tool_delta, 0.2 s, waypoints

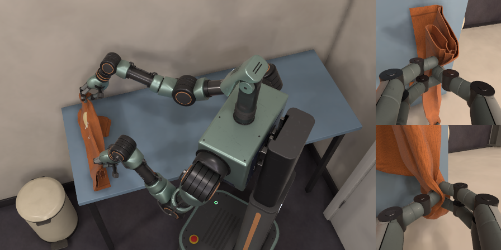R -421 1468 1101, -54 84 -11, -80 -55 -25, 0, tips 0 -6 143, 12 8 146, -12 8 146. L -320 1467 787, -46 86 22, -87 -40 -27, 0, tips 0 0 141, 12 -8 147, -12 -1 143. Base. Camera 1616, 1 84 55, 100 -1 0

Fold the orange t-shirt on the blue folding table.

R500485499t500518490i500484493m500484492 L501484502502498500500t500487491i500518491m500511494
